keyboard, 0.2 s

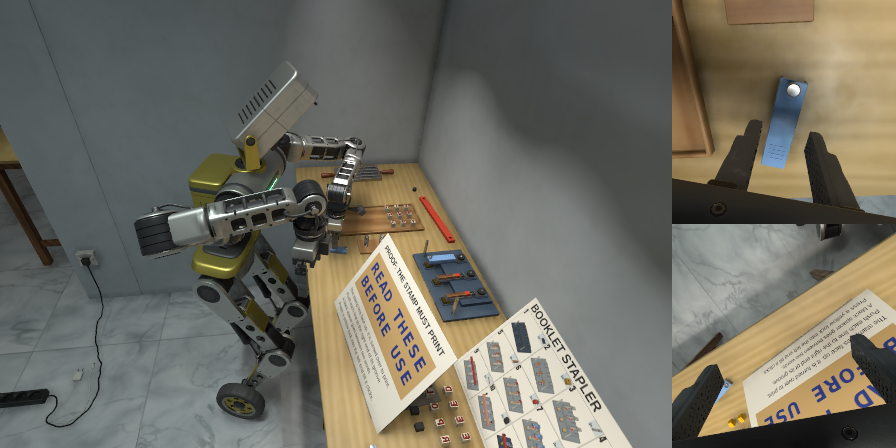R -36 681 668, 0 100 0, 21 0 98, 110. L 32 961 1102, 0 100 0, -13 0 -99, 38. Base. Camera 1009, 2 63 78, 100 -4 0

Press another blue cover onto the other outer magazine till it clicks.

L> a1 f20
